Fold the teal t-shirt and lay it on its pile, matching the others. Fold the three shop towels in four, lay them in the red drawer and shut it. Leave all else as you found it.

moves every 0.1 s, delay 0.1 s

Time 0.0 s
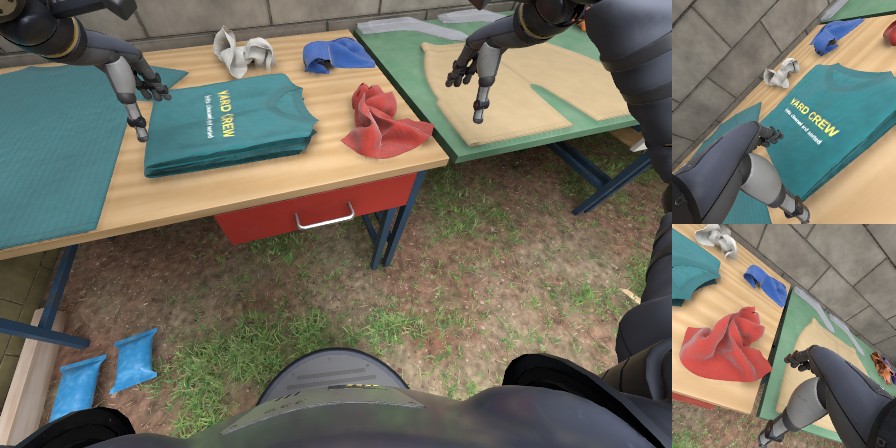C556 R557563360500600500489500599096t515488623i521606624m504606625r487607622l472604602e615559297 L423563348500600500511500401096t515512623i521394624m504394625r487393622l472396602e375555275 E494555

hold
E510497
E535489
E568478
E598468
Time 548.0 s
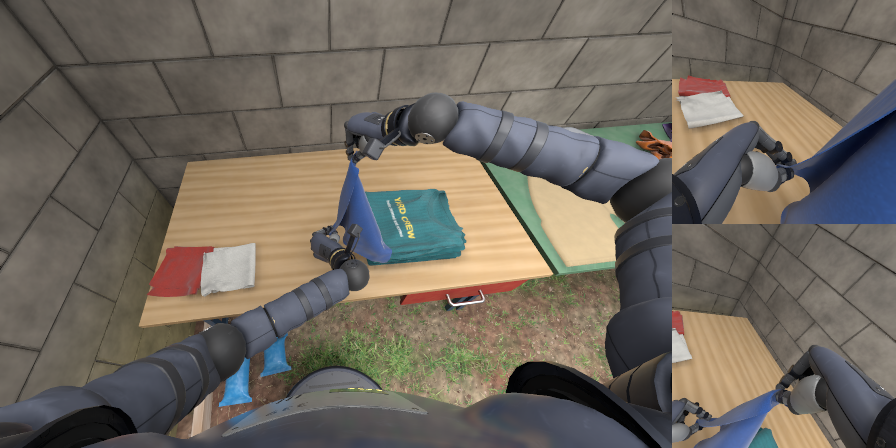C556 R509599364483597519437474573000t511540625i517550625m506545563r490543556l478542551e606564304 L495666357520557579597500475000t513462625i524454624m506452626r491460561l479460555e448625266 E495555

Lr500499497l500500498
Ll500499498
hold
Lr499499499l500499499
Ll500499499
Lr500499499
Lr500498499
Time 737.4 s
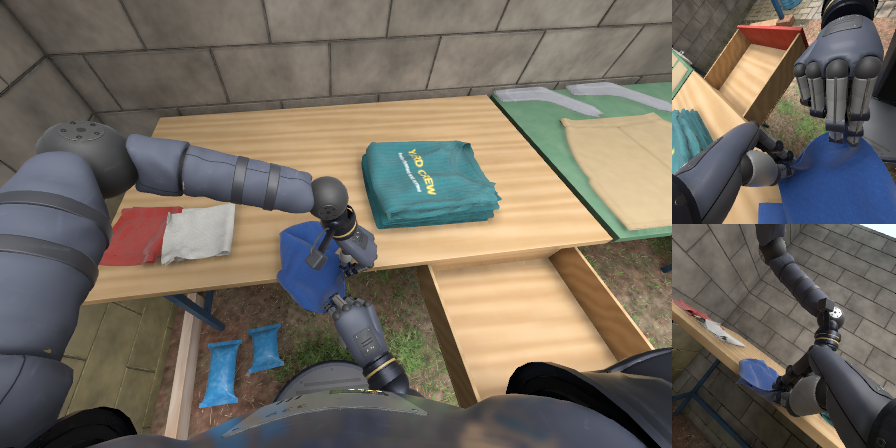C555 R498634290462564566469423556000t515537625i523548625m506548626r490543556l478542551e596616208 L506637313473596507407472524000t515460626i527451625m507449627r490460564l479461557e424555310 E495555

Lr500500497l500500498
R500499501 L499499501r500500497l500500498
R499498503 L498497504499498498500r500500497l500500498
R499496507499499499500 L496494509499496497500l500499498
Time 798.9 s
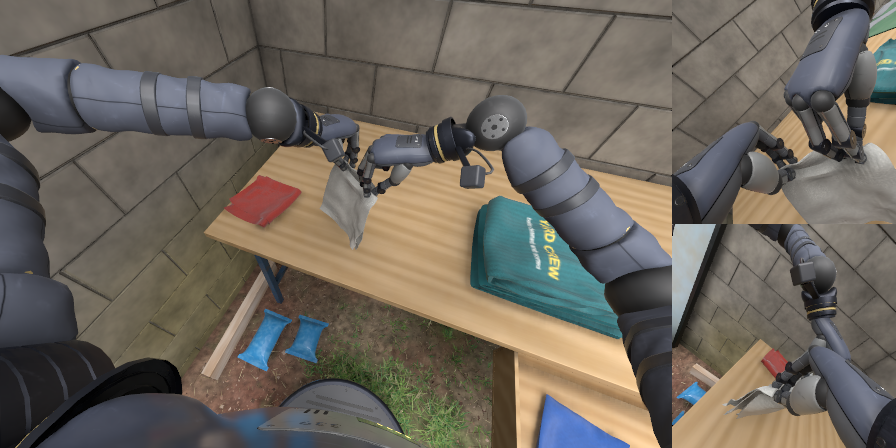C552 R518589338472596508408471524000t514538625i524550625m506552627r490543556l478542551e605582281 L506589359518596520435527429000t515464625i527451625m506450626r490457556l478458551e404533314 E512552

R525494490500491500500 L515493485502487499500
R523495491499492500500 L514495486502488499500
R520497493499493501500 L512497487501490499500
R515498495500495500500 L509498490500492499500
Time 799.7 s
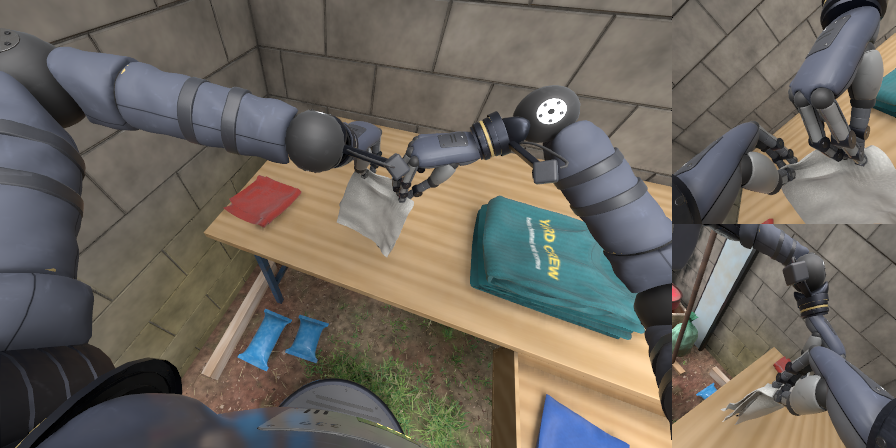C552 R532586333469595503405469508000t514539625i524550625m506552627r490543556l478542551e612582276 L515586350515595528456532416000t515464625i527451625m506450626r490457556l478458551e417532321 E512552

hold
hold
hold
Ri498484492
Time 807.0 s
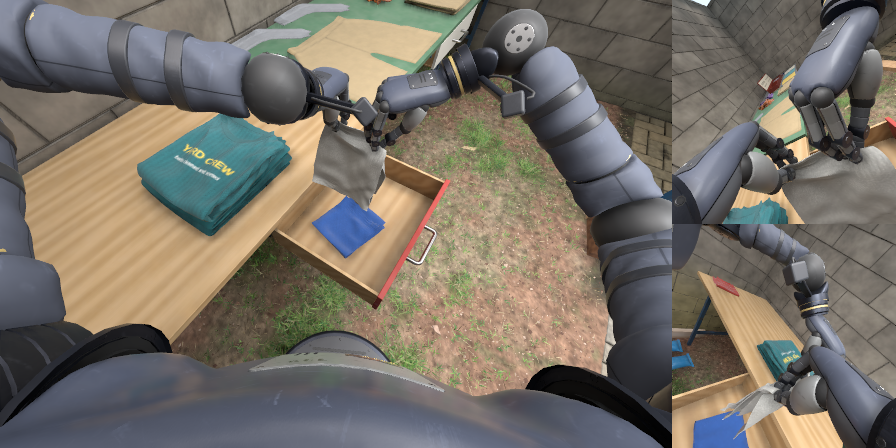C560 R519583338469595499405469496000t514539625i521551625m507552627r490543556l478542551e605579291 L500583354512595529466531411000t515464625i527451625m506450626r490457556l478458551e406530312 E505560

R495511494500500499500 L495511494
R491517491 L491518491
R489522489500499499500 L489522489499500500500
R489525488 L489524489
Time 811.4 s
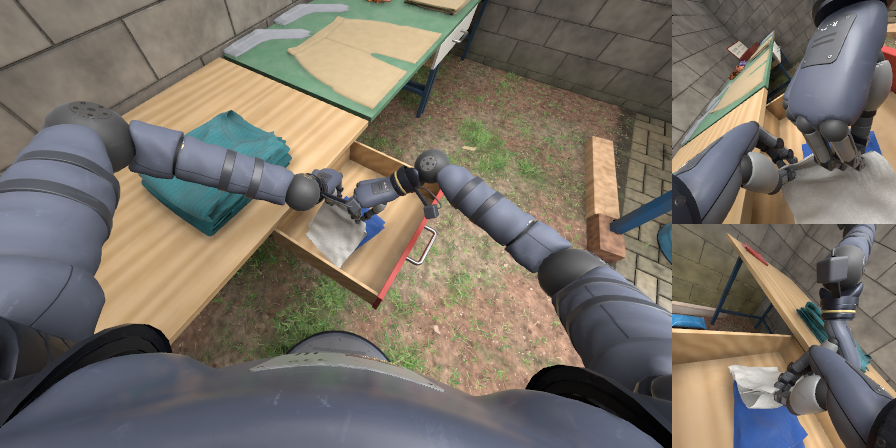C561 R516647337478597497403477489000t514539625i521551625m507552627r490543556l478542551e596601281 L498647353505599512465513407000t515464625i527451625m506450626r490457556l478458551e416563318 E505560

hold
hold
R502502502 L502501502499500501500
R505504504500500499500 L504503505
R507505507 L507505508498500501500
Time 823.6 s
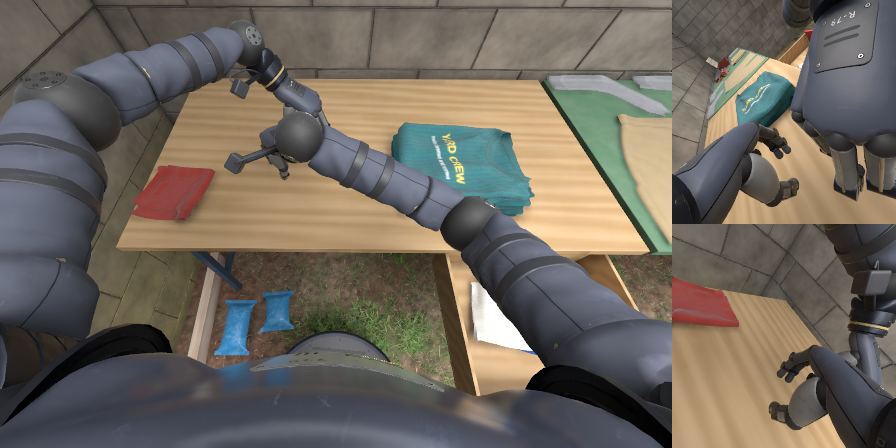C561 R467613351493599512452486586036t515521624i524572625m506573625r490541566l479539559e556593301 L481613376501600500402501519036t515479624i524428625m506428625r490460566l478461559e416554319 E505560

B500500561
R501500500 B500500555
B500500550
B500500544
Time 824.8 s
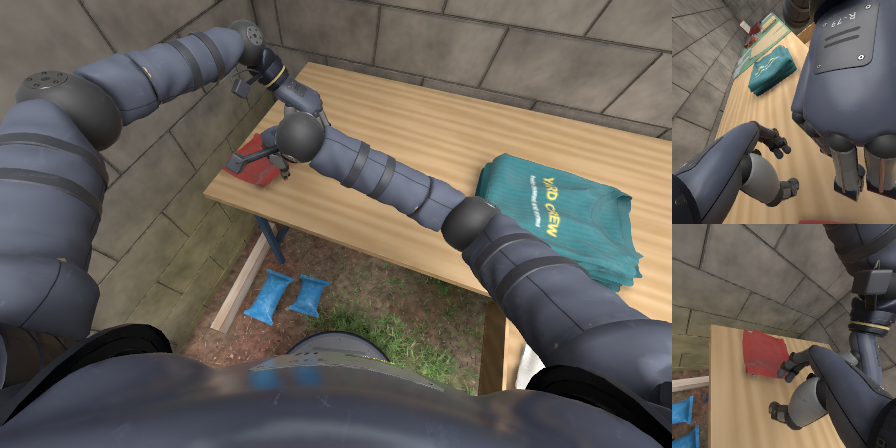C560 R467612352493599512452486586036t515521624i524572625m506573625r490541566l479539559e556593302 L482612376501600500402501519036t515479624i524428625m506428625r490460566l478461559e417554320 E505560

B534500500
B526500500
L500499498
hold
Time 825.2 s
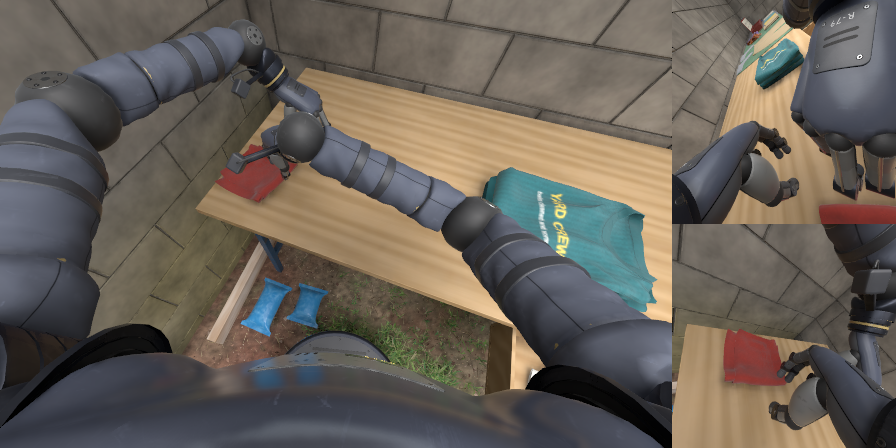C561 R467614350493599511452487587036t515521624i524572625m506573625r490541566l479539559e556593299 L482614375500600499402500519036t515479624i524428625m506428625r490460566l478461559e416554316 E505560

hold
hold
hold
hold
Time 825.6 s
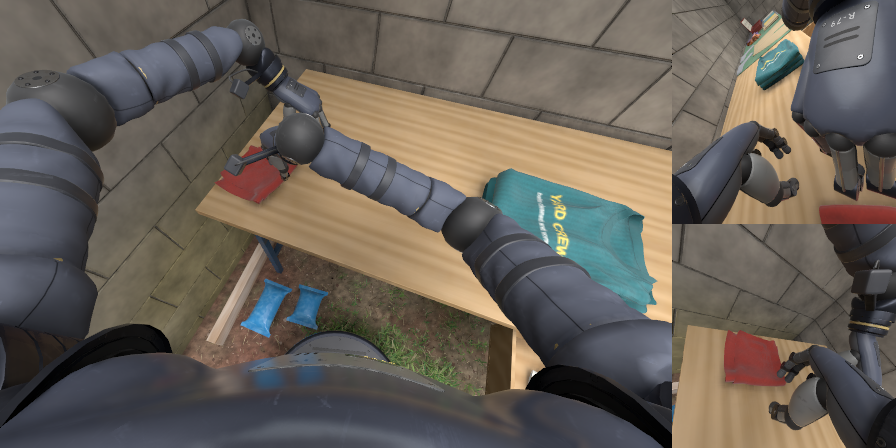C560 R467612351493599513451485586036t515521624i524572625m506573625r490541566l479539559e556594303 L482611375500600501402500519036t515479624i524428625m506428625r490460566l478461559e415554320 E505560

hold
hold
hold
hold
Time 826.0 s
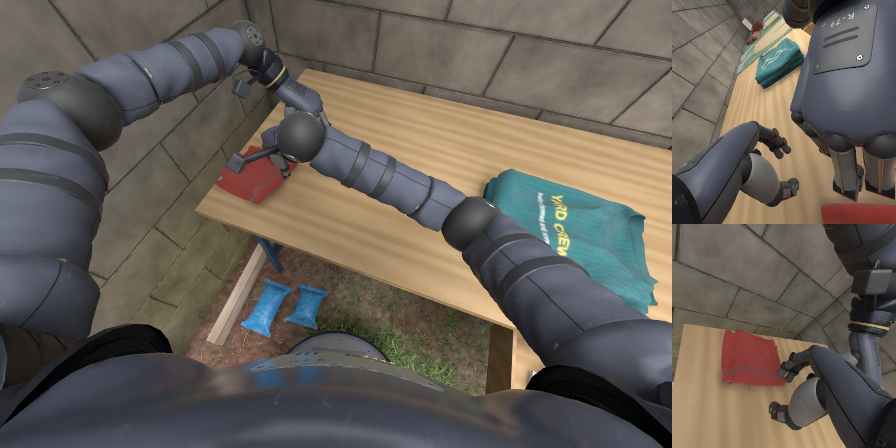C561 R467613351493599512452486586036t515521624i524572625m506573625r490541566l479539559e556593300 L482613375500600499402500519036t515479624i524428625m506428625r490460566l478461559e416554318 E505560

E503497
L500502502 E520484
R500501501 E541468
E553459
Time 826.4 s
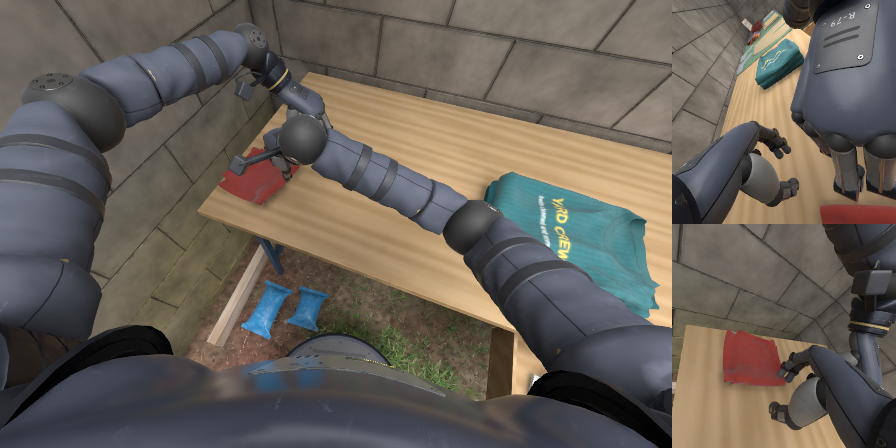C559 R470613352493599512454486587036t515521624i524572625m506573625r490541566l479539559e558594299 L485613376500600500402500521036t515479624i524428625m506428625r490460566l478461559e418554320 E506559

E544466
hold
hold
hold
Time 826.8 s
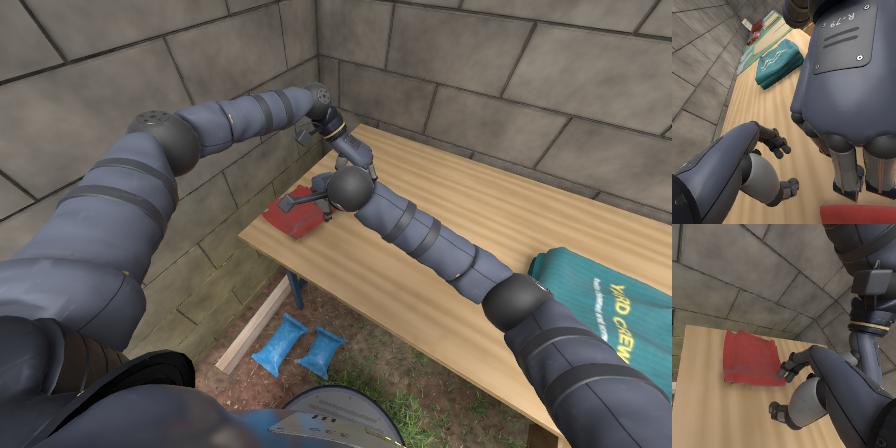C551 R493616353496599513471486595036t515521624i524572625m506573625r490541566l479539559e570597286 L513616374500600500408500539036t515479624i524428625m506428625r490460566l478461559e437557332 E517551

hold
hold
hold
R497503502 L496503501
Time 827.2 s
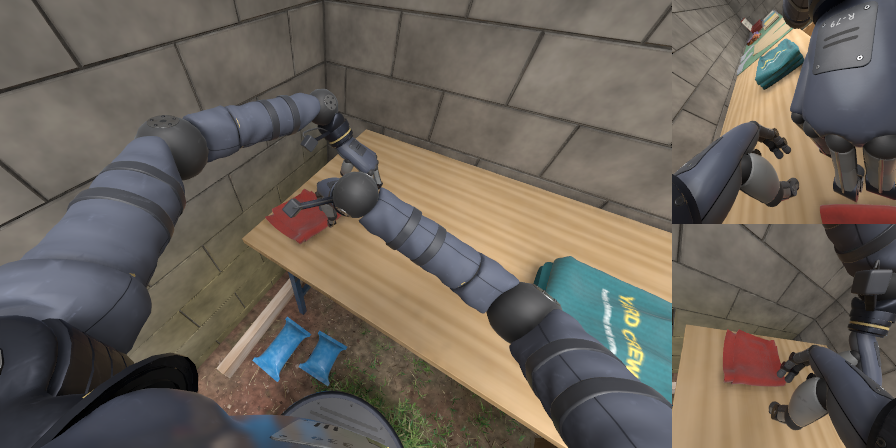C550 R495616353496599513472486595036t515521624i524572625m506573625r490541566l479539559e570597285 L514616374500600500408500540036t515479624i524428625m506428625r490460566l478461559e438557333 E518550

R493506504500499500500e497494505 L492507503500500501500
R488510506499499500500e496488508 L488510505501500502500
R485512509499499500500e493486509 L485513505501500503500
R485514509499498500500e492487509 L485515505501500503500
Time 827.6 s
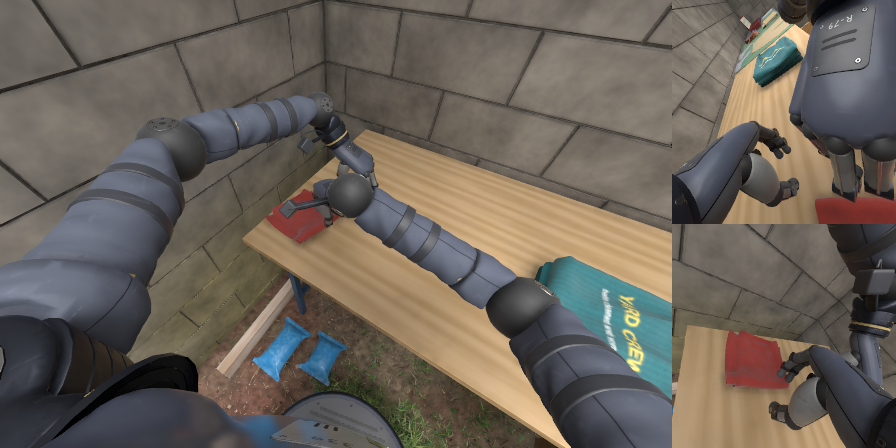C550 R492619355496599513471487595036t515521624i524572625m506573625r490541566l479539559e569594286 L511619375499600500408499540036t515479624i524428625m506428625r490460566l478461559e437558333 E518550

R487515508e493488508 L486516505501500502500
R489516506500498500500e493490507 L488516505502500502500
R490516506500498500500e494490506 L490516504502500503500
R491516505499498500500e494490506 L491516503501500503500
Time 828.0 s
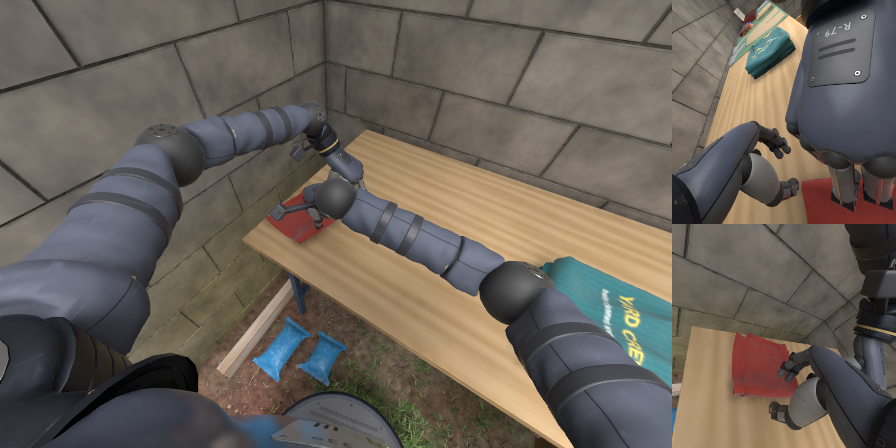C550 R486626358496599512469488594036t515521624i524572625m506573625r490541566l479539559e566589290 L505626377495600502409495540036t515479624i524428625m506428625r490460566l478461559e435561332 E518550

R493516504e494490505 L493517502501499503500
R495517503499499500500e495492504 L495518501501499503500
R496517502499498500500e495499501 L497517501501500502500
R498517501e496505498 L499518500501500502500
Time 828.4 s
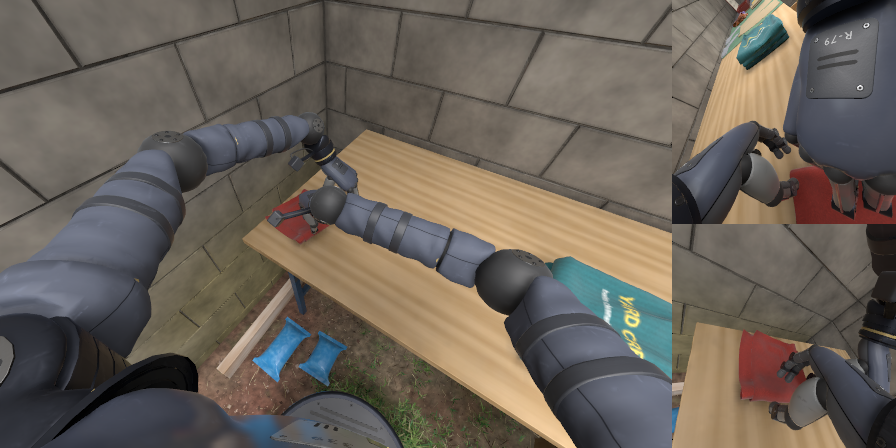C550 R483633360496599510466489594036t515521624i524572625m506573625r490541566l479539559e563585292 L501634378490599504409490539036t515479624i524428625m506428625r490460566l478461559e436564332 E518550

R500518500 L500518500501500501500
R501517500 L500517500
R500515499 L500514500
R500512499 L500511499
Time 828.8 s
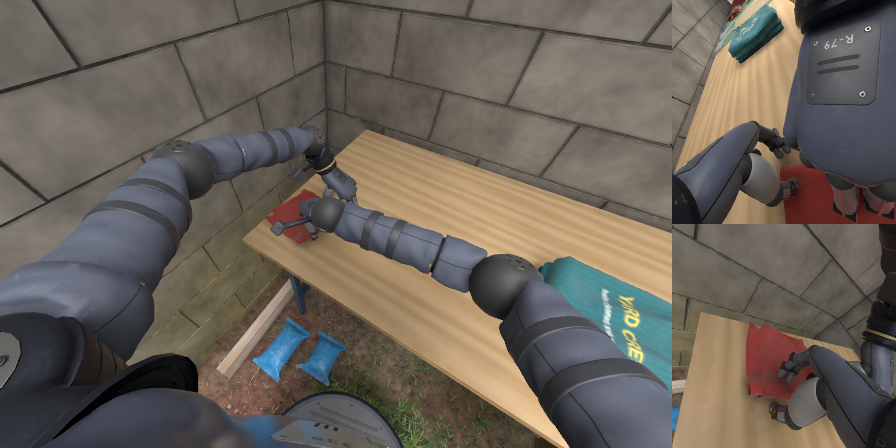C550 R482641361496599509465490593036t515521624i524572625m506573625r490541566l479539559e561588291 L501641379489599505409488539036t515479624i524428625m506428625r490460566l478461559e438568331 E518550

R500508499 L500508499
R500504500 L500504500
hold
hold
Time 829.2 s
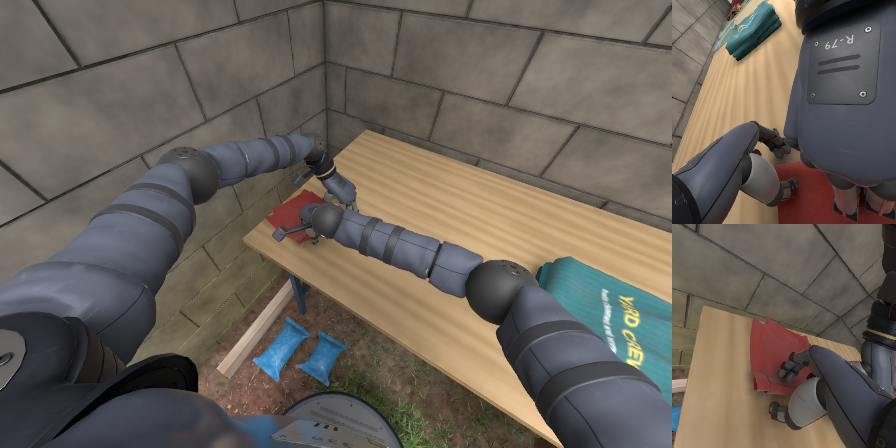C550 R482645361496599510465490593036t515521624i524572625m506573625r490541566l479539559e561590290 L501645379489599505409488539036t515479624i524428625m506428625r490460566l478461559e439570331 E518550

R500501501t500505500i500495500m500496500 Lt500496500i500505500m500505500
R500501502 L499501501
R500501503i500494500m500496500 L497501501t500496500i500505500m500505500
R499500503t500505500i500494500m500496500 L496501502t500496500i500505500m500505500
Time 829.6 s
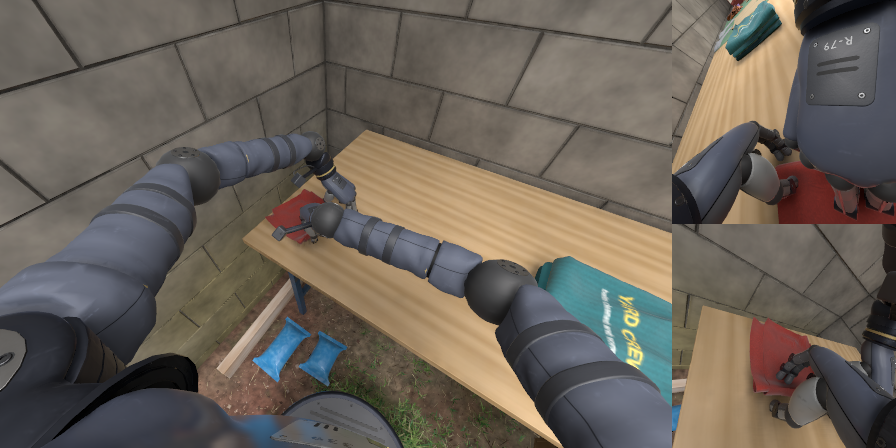C550 R482645361496599509465490593029t515525624i524568626m506569625r490541566l479539559e560590290 L501645379489599505409488539028t515476624i524432625m506432625r490460566l478461559e439570331 E518550

R498500503i500494500m500496500 L497500502i500505500m500505500
R498500504t500504500i500494500m500496500 L497500501t500496500i500505500m500505500
R499500503t500504500i500494500m500496500 L497500501t500496500i500505500m500505500
R499500503t500505500i500494500m500496500 L497500501t500496500i500505500m500505500
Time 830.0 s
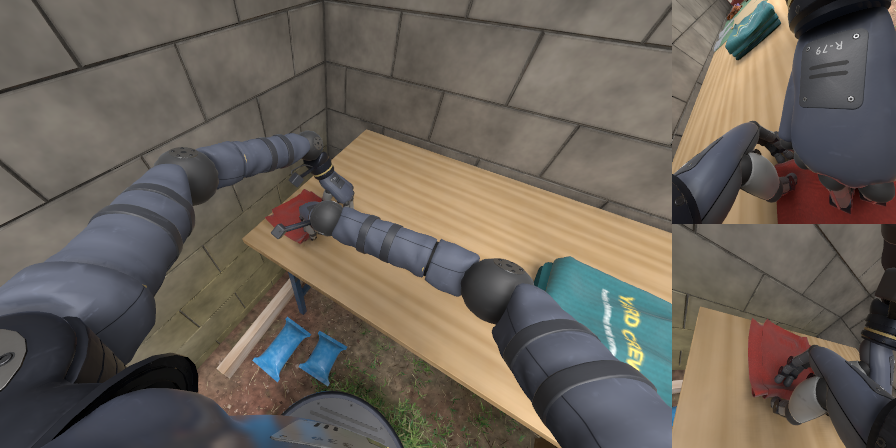C550 R481645362496599509465490593019t515529624i524561626m506565625r490541566l479539559e559589290 L499645379489599505409488539018t515472624i524438625m506438625r490460566l478461559e438570331 E518550

R499499503t500505500i500493500m500496501 L497499502t500496500i500505500m500505500
R499499503t500505499i499493499m500496500 L497499502t500496500i500505500m500505500
R499500503t500506500i499492499m500495500 L497499501t500496500i500506500m500505500
R499500503i500493499m500494500 L497500501t500496500i500506500m500506500
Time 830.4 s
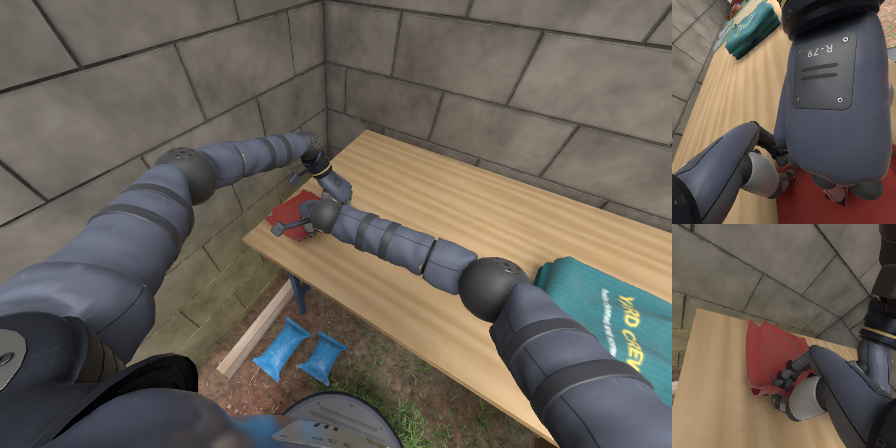C550 R481644364496599509465490593008t515534624i524554626m506560625r490541566l479539559e558589291 L498645380489599505409488539008t515467624i524444626m506444626r490460566l478461559e438570331 E518550

R499500502t500505500i500494499m500495500 L497500501t500495500i500506499m500506499
R499500502t501508499m500494499 L498500501t500495500i499507498m500506499
Rt501504499m500493499 Lt500493499m500507499
Lt500492498i498504499m499505498
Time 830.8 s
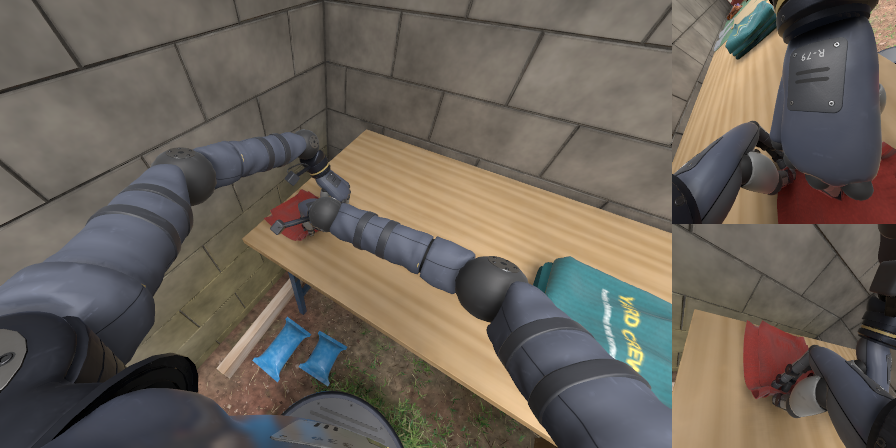C550 R480644365496599509465490593004t514534626i525551626m507555626r490541566l479539559e557588291 L497645380489599505409488539002t515466625i525449626m507448626r490460566l478461559e437570331 E518550

Rm500493499 Lt502478492i496510496m498510494r500500498l501499498
Rt501513497i498495498m499496498 Lt503467485i495516493m498516490r500500497
Rt502525491i496489495m499491494r500500498l500500498 Lt504464483i495518492m498517489r500500497l501500497
Rt504536485i494484493m498486491r500500497 Lm499517490r500500497l500500498
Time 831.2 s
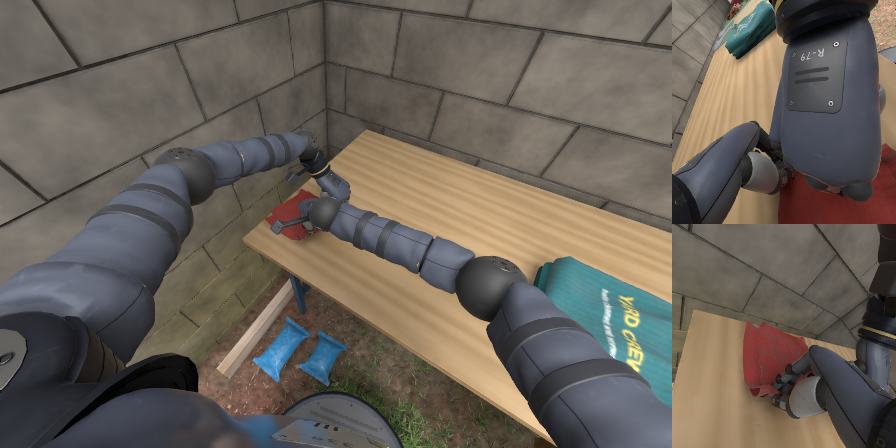C550 R480644365496599510465490593003t515534626i525550626m507552626r490541566l479539559e557588291 L497645380489599505409488539000t514464625i522449626m505449626r490460564l479460557e437570331 E518550

Rt505538482i493482492m498484490l501500497 Lr500500497l500500498
Rr500500497 Lr500500497l500500498
Rr500500497l501501498 Lr500500497l501499498
R500499500l501501498 L500498500l501499498
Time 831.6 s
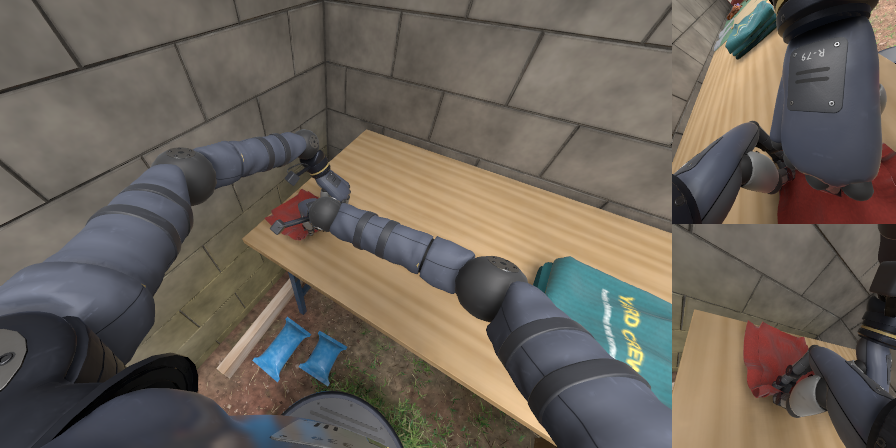C550 R480644365496599510465490593000t514535625i524549625m506552626r490541562l479539556e557588291 L497645380489599505409488539000t515464625i524450626m507449626r490460560l479461555e437570331 E518550

R500497500501500500500r500500497l500500498 L499496501500500499500r500499497l500499498
R499494501l500500498 L499493501499500498500l500500498
R499490501501500500500r500501497l500500498 L498491501499499498500l500499498
R498488500502500501500l500501498 L498488501499499497500r500499499l500499499
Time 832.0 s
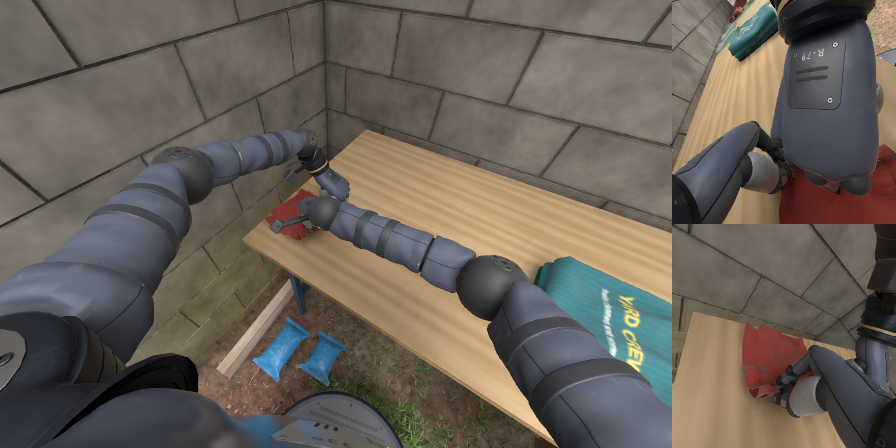C550 R480643365496599510465489593000t514536625i524549625m506552626r490540559l479540553e557588291 L496642380491600504409490539000t515464625i524450626m506449626r490459557l479460552e437569331 E518550

R499488500502500501500r500501498 L499487501498499497500
R499488501502500501500r500501498l500501499 L499488501498499497500r500499499
R499487501502500501500l500501499e503493503 L498489502499499497500r499499499e495494500
R499488500502500500500r500501499 L498489501499499497500e494494500
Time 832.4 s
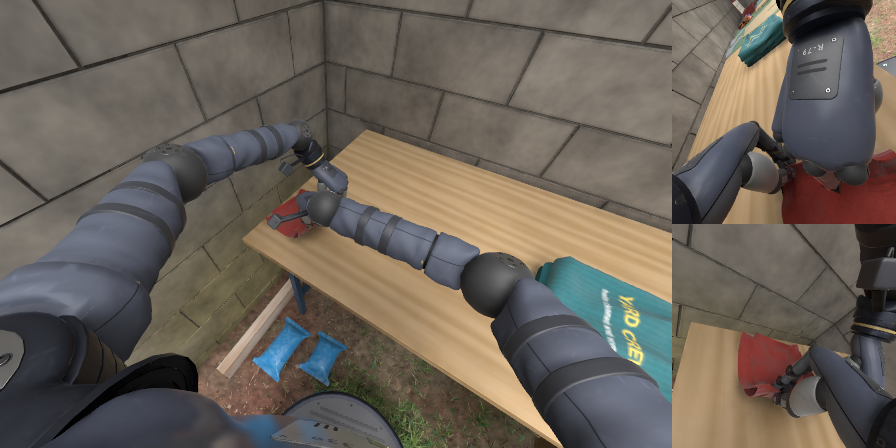C550 R479637365495599513465485593000t514536625i524549625m506552626r490542556l478541551e558587292 L496637381495600502407495538000t515464625i524450626m506449626r490458556l478458551e434568331 E518550

R499490500502500500500 L499489501499499497500e495496500
R499492500 L499491501499499497500
R500494501 L499494501
R500496500 L499497500499500499500
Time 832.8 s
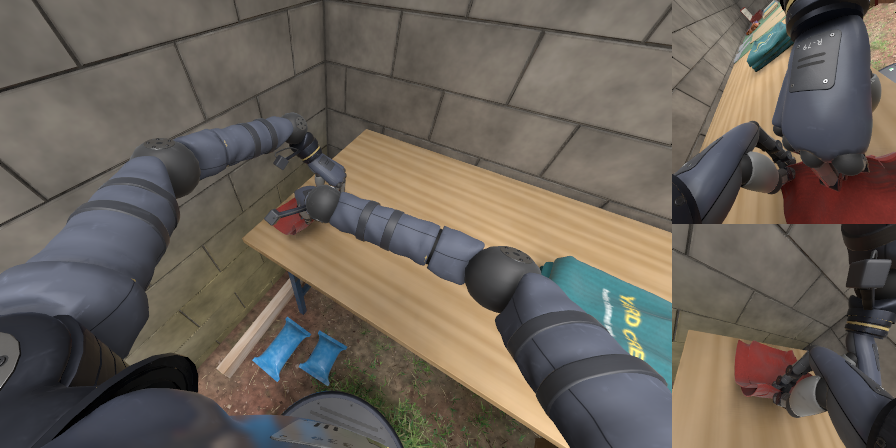C550 R479633365494599516466483592000t514536625i524549625m506552626r490542556l478542551e559584293 L495633382500600500407499536000t515464625i524450626m506449626r490458556l478458551e432566331 E518550

L500498500
hold
R500500500
hold
R499497499501499501500 L500497500
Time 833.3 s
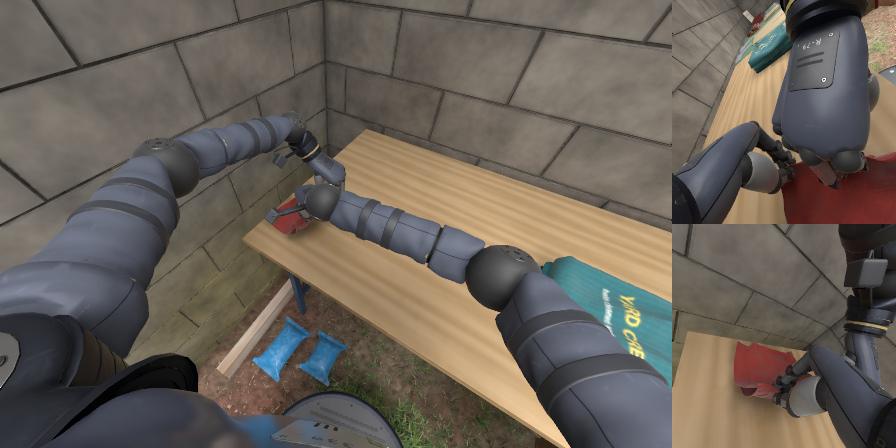C550 R479632365494599516466484592000t514536625i524549625m506552626r490542556l478542551e559584293 L495632382500600500407500536000t515464625i524450626m506449626r490458556l478458551e432566331 E518550

R500491499 L499491499500498499500
R501484498501498500500 L499484498499496497500
R501477497501496500500 L498477498499495495500
R501473496501495501500e512483505 L498473498498495494500
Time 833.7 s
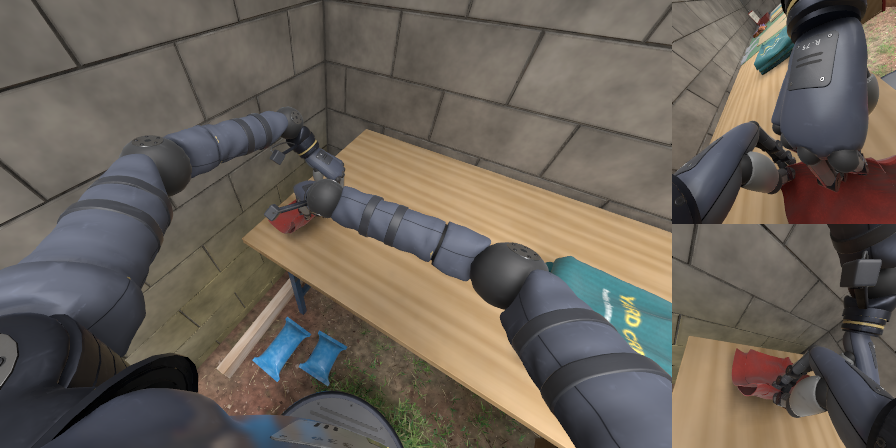C550 R479627365493598517463482591000t514536625i524549625m506552626r490542556l478542551e561583293 L495627381503600499406503533000t515464625i524450626m506449626r490458556l478458551e429564330 E518550

R503473495501496501500e514477506 L498473497498494494500
R505475494501495500500e515477505 L499476497498494495500
R505478494501494500500e515483502 L500478497499493495500
R507480494501494501500e516489500 L501480496499492496500
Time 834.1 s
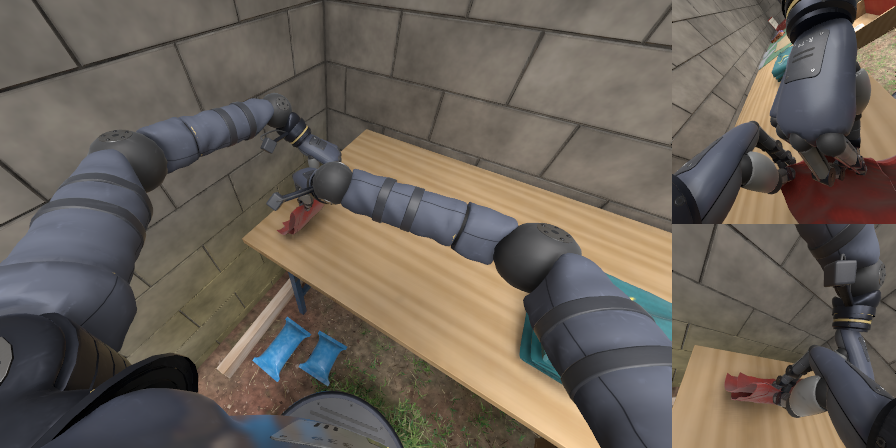C550 R480616363491598518456480588000t514536625i524549625m506552626r490542556l478542551e567574295 L495616380512599497404512524000t515464625i524450626m507449626r490458556l478458551e421561329 E518550

R510481492501492501500e520491498 L502481494499490497500
R512482490501491501500e522491497 L505482492500489497500
R515482488501491501500 L507482490500489497500
R517483486501491501500 L508484489500489498500
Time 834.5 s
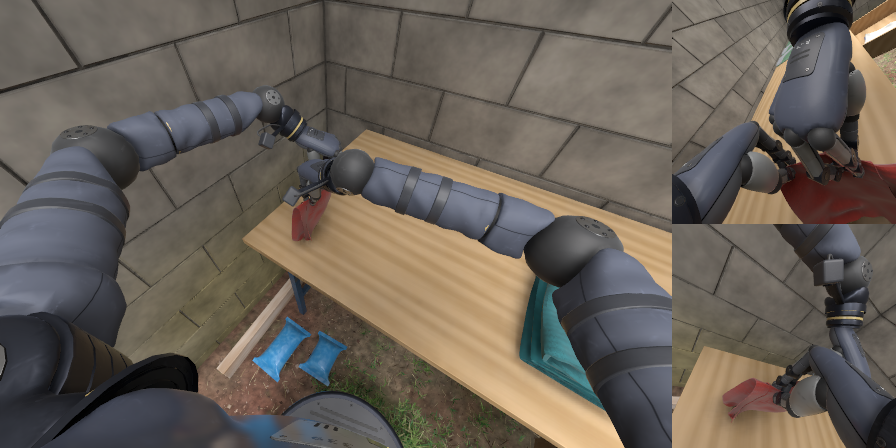C550 R485608359488597519447478581000t514536625i524549625m506552626r490542556l478542551e575570295 L496608377517599499402517509000t515464625i524450626m507449626r490458556l478458551e413557326 E518550

R519485485501491501500 L510484488500489498500
R520486484501491501500 L511486487500489497500e487487494
R521486483501491502500 L512486487500489497500
R521487482501491501500e527500487 L512487486500489498500
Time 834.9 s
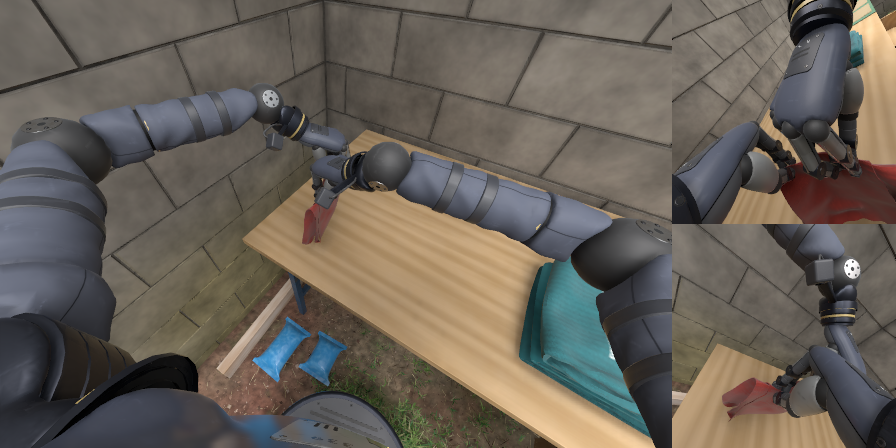C550 R493601352484597519436475573000t514536625i524549625m506552626r490542556l478542551e587567291 L501601372520598502402521492000t515464625i524450626m507449626r490458556l478458551e407553323 E518550

R521489483500491501500e526500486 L512489486500488498500
R521490484500491501500 L512490487500488498500
R520490484501491501500 L512491488500489498500
R520492484501491501500 L512492487500489498500
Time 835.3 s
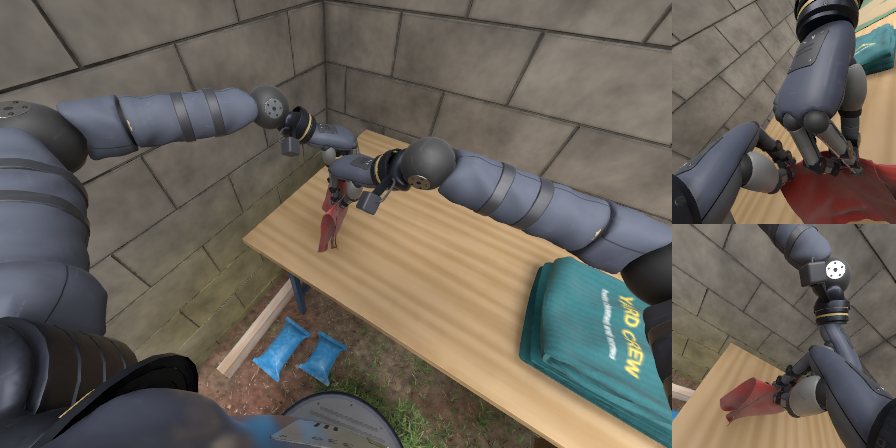C550 R502596345480596518427473563000t514536625i524549625m506552626r490542556l478542551e599566285 L506596367523597506406523475000t515464625i524450626m507449626r490458556l478458551e404547321 E518550

R520492486500491501500 L512492487500489499500
R520493487500491500500 L512492487501488499500
R520493488500491500500 L513493488501488499500
R521493488499491501500 L513493487500489499500e509486502
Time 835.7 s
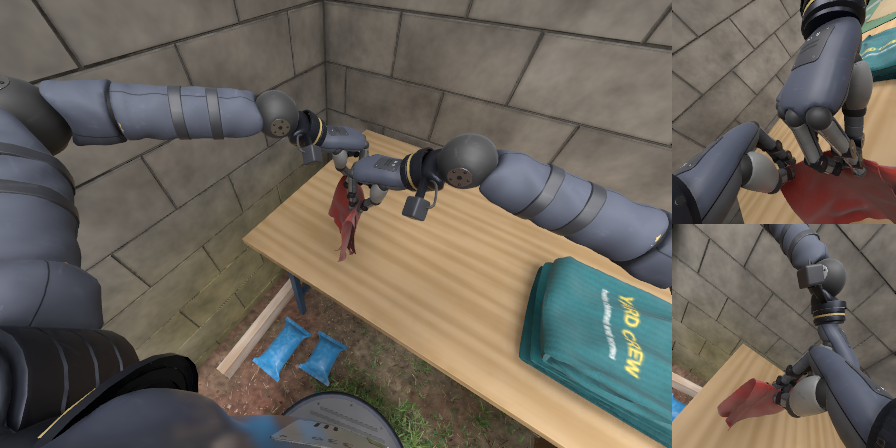C550 R511593339477596516420472552000t515536625i524549625m506552625r490542556l478542551e608565278 L512593361523597511412526460000t515464625i524450626m506449626r490458556l478458551e405539320 E518550

R522494488499491501500 L513494487500488499500e509491503
R523494489500491500500 L513494487501488499500
R524494490500491500500 L514494488501488499500
R524495490500491501500 L514494488500488499500
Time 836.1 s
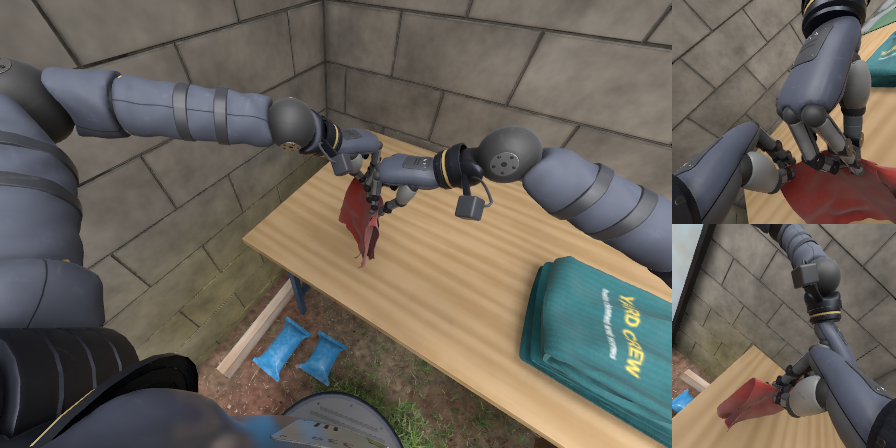C550 R521590333474596512414471541000t515536625i524549625m506552625r490542556l478542551e615565272 L517590356522596516421527446000t515464625i524450626m506449626r490458556l478458551e409535321 E518550

R525495491500491501500e512501485 L514495487500488499500
R525495491500491500500 L515495486501488499500
R526495491500492500500 L515496486501488499500
R526497491500492500500 L515497486501489499500
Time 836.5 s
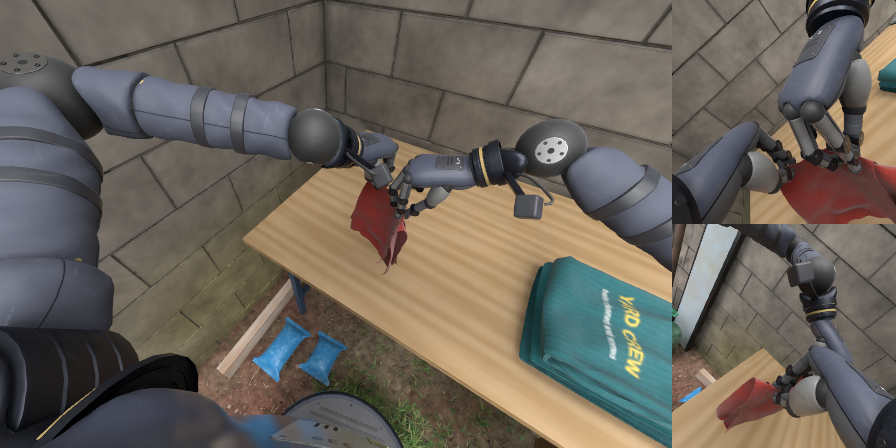C550 R532588329471595509409470529000t515536625i524549625m506552625r490542556l478542551e620566265 L524588350520596521432529432000t515464625i524450626m506449626r490458556l478458551e416536325 E518550

R526497492500491501500 L516497486501489499500
R525498493500491501500 L515497487501489500500e532492507
R523499493500492500500 L514498487500490500500
R520499494500494500500 L511499490500492500500
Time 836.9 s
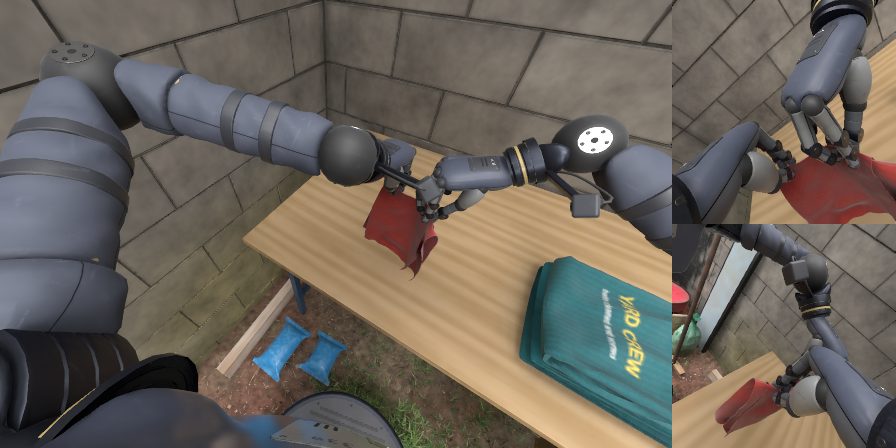C550 R543586326469595506406469517000t515536625i524549625m506552625r490542556l478542551e623568260 L530586344517595525445530422000t515464625i524450626m506450626r490458556l478458551e428534329 E518550

R514499495499496500500 L508500493500494500500
R508500498499497499500 L504500496501496500500
R503500499 L501500498
R500500500500500500500
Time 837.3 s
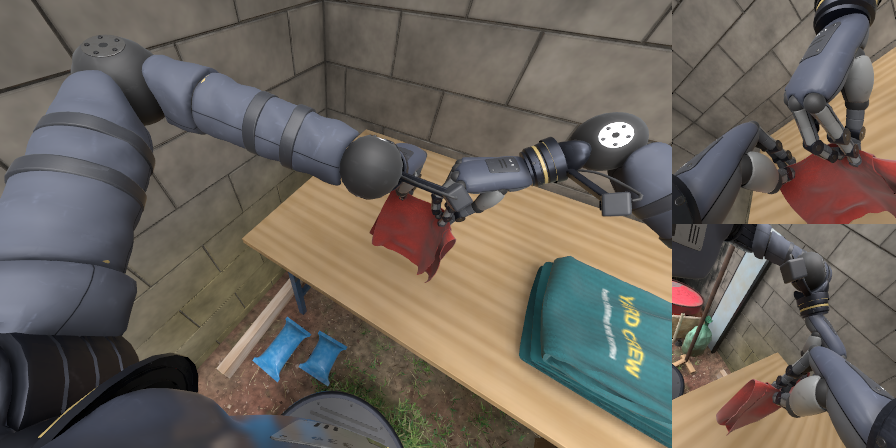C550 R548586324470595503405469511000t515536625i524549625m506552626r490542556l478542551e625569258 L534586341516595527451531418000t515464625i524450626m506450626r490458556l478458551e436533330 E518550

R500499500
hold
hold
hold
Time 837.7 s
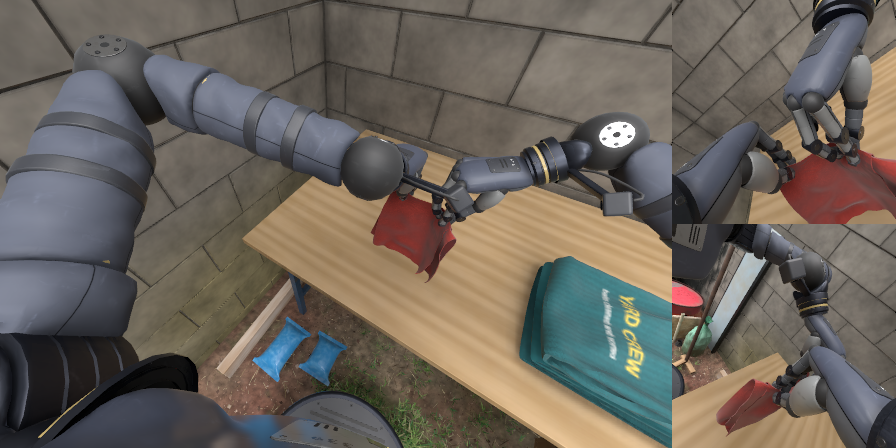C550 R548586324469595503406469511000t515536625i524549625m506552626r490542556l478542551e625569258 L534586341516595527451531418000t515464625i524450626m506450626r490458556l478458551e437533330 E518550

hold
hold
hold
hold
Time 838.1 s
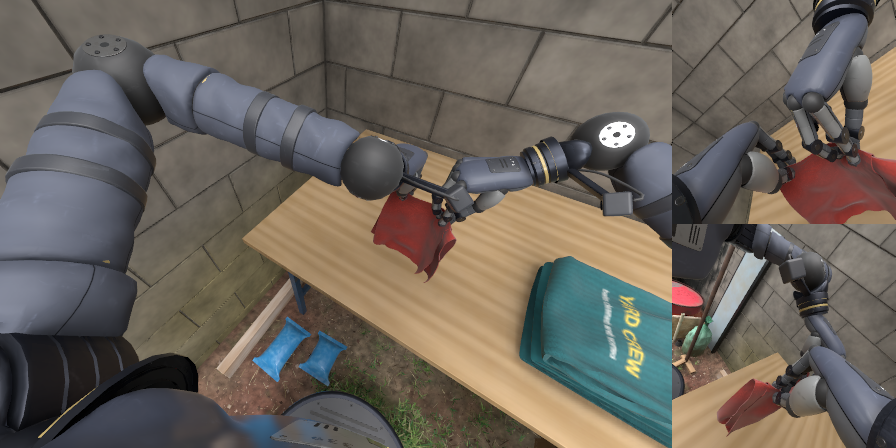C550 R548586324469595503406469512000t515536625i524549625m506552626r490542556l478542551e625569258 L534586341516595527451531418000t515464625i524450626m506450626r490458556l478458551e437533330 E518550

hold
hold
hold
hold
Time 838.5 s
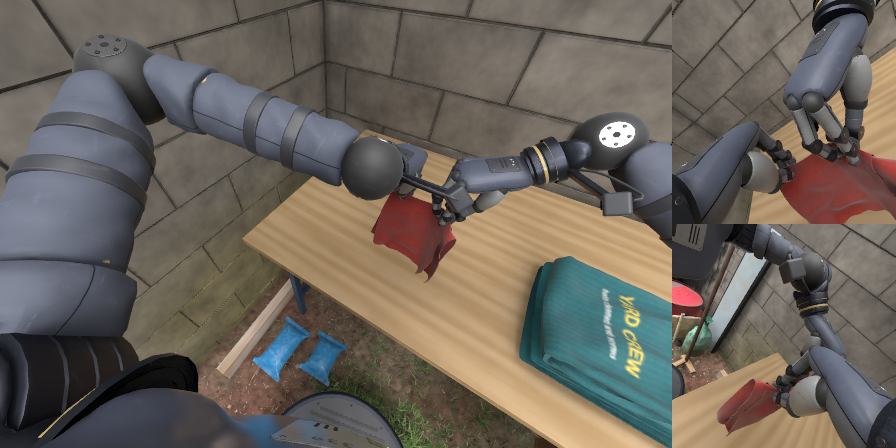C550 R548586324469595503406469512000t515536625i524549625m506552626r490542556l478542551e625569258 L534586341516595527451531418000t515464625i524450626m506450626r490458556l478458551e437533330 E518550

B500500499
B500500496
B500500489
B500500480
